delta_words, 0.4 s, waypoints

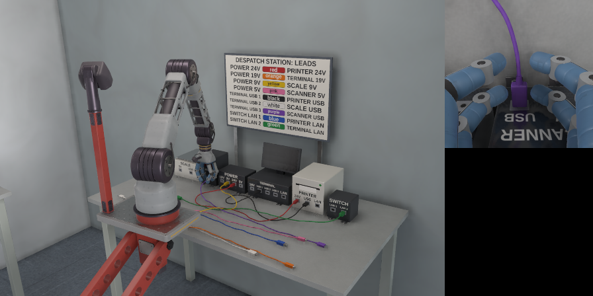R -110 811 1996, -1 100 -1, -79 0 61, 21, tips 18 -19 147, 18 18 146, -18 20 147, -18 -20 146. Base. Camera 1661, -1 31 95, 100 4 0

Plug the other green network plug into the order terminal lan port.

R left 4 up 18 near 6 open 16t500491499i500510500m500508500r500492500 B500500500
